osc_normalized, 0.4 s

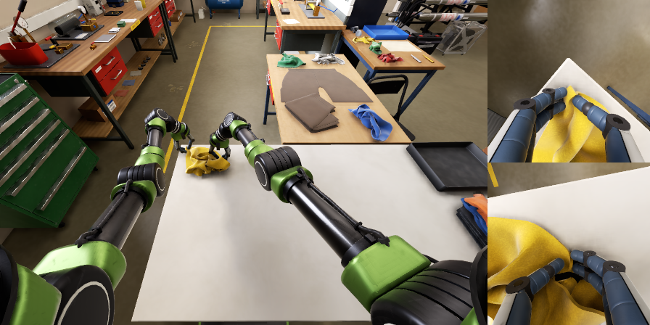R 713 118 19, 0 5 -100, -5 -100 -5, 10, tips 0 -15 145, 12 12 147, -12 12 147. L 772 304 19, 1 0 -100, 59 -81 1, 8, tips 0 14 145, 12 -11 147, -12 -11 147. Base. Head 0 52. Camera 110 1 742, 62 0 -79, 0 -100 0

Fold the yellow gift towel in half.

[0.001, 0.005, 0.004, 0.000, 0.000, 0.000, 1.00, 0.000, 0.008, 0.002, 0.000, -0.037, 0.001, 0.000, -0.039, 0.001, 0.007, -0.007, 0.003, 0.000, 0.000, 0.000, 1.00, 0.000, -0.028, -0.003, 0.000, 0.033, -0.002, 0.000, 0.035, -0.001, 0.000, 0.000, 0.000, 0.000, 0.000]
